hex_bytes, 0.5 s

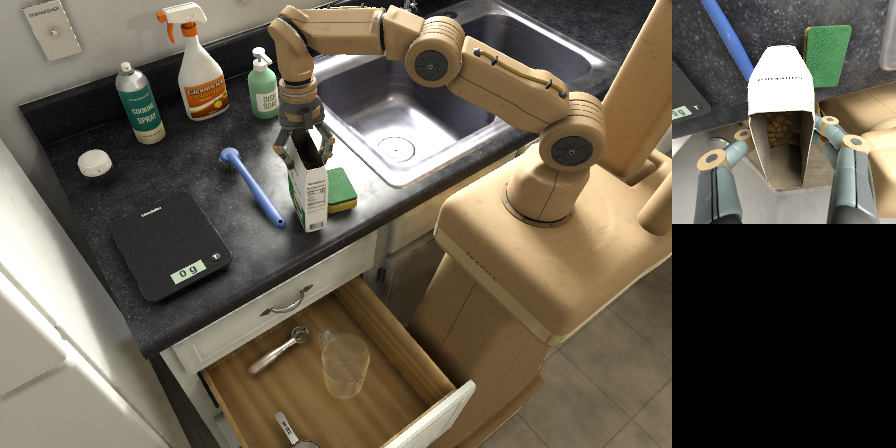R -46 598 634, 6 99 -16, 94 0 35, 42, tips 0 -29 122, 10 28 123, -10 28 123. Camera 1224, 1 78 63, 100 -1 0

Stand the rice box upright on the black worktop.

8228078CE800800800BB080075B82880088081C80087F81B
